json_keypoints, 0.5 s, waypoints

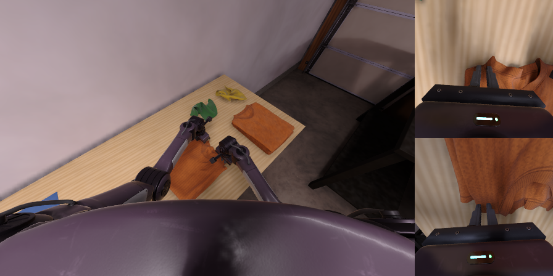R 439 -99 818, 5 -2 -100, 75 67 2, 12. L 574 25 819, 10 -14 -98, -75 -67 2, 12. Base. Head 0 58. Camera 123 0 1577, 53 0 -85, 0 -100 0
{"right": {"points": [432.1, -96.6, 937.9, 426.7, -110.1, 817.7, 450.5, -88.8, 818.5]}, "left": {"points": [561.7, 41.9, 936.7, 561.9, 14.1, 818.8, 586.1, 35.6, 818.3]}, "base": [0.0, 0.0, 0.000], "head": [0.000, 1.014]}

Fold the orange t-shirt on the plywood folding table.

{"right": {"points": [415.3, -112.5, 934.5, 409.5, -126.3, 814.4, 433.3, -105.1, 815.1]}, "left": {"points": [567.9, 48.6, 934.7, 568.1, 20.9, 816.8, 592.2, 42.4, 816.2]}, "base": [0.0, -0.1, 0.000]}
